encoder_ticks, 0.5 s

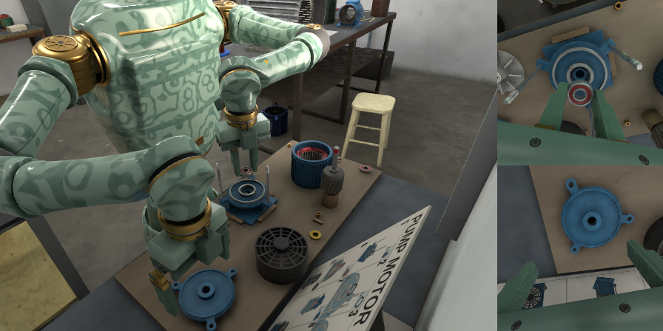R joints 81 52 -68 91 120 -121 73, 532 -328 124, -1 -1 -100, -8 100 -1, 110. L joints 95 3 -90 96 121 -110 100, 404 -62 128, 0 0 -100, 49 87 0, 31. Torso joints 283. Base. Camera 802 -494 553, -54 60 -58, 77 64 -5
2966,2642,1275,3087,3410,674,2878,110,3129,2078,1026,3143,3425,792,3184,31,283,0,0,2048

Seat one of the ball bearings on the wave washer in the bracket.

2966,2642,1275,3087,3411,673,2879,110,3087,2076,1010,3133,3372,813,3167,22,283,0,0,2048
